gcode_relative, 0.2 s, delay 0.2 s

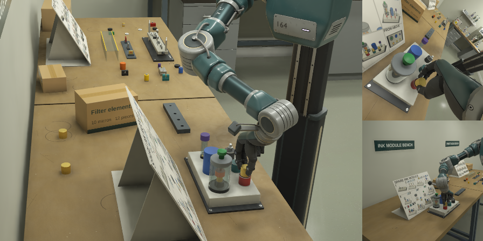R 405 75 86, 0 0 -100, -57 -82 0, 18, tips 14 31 124, 24 64 125, 6 65 125, -10 40 59, -21 40 53. Base. Camera 1503 671 803, -72 -54 -43, -61 79 5

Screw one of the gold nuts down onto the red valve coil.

G91 G1 X0.8 Y-0.8 Z0.8 A0.0 B0.4 C-23.2 S4.1
M100 (thumb) -1.0 -13.5 4.4
M100 (index) 0.9 6.7 2.1
M100 (middle) 0.2 6.5 2.7
M100 (little) -0.3 -1.1 1.2
